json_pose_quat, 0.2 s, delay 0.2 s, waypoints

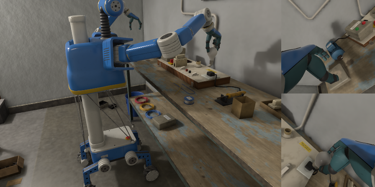R 628 -324 1026, 0 0 -100, 100 2 0, 33, tips 15 13 124, 15 77 125, 6 45 63. L 402 478 1100, -1 0 -100, -100 1 1, 68, tips 15 -5 124, 21 -89 125, 4 -89 126. Base. Camera -168 -1311 1298, 28 87 -41, 94 -33 -5
{"right": {"position": [0.628, -0.324, 1.026], "rotation": [0.000, 0.698, 0.716, -0.003], "gripper": 0.033, "thumb": [0.015, 0.013, 0.124], "index": [0.015, 0.077, 0.125], "middle": [0.006, 0.045, 0.063]}, "left": {"position": [0.402, 0.478, 1.100], "rotation": [0.002, 0.705, -0.709, -0.003], "gripper": 0.068, "thumb": [0.015, -0.005, 0.124], "index": [0.021, -0.089, 0.125], "middle": [0.004, -0.089, 0.126]}, "base": [0.000, 0.000, 0.000]}

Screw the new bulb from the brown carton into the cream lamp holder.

{"right": {"position": [0.658, -0.222, 1.027], "rotation": [0.001, 0.606, 0.796, 0.000], "gripper": 0.019, "thumb": [0.016, 0.029, 0.122], "index": [0.016, 0.062, 0.123]}, "left": {"position": [0.402, 0.477, 1.101], "rotation": [0.004, 0.710, -0.705, -0.001], "gripper": 0.069, "thumb": [0.016, -0.006, 0.124], "middle": [0.004, -0.088, 0.126]}}
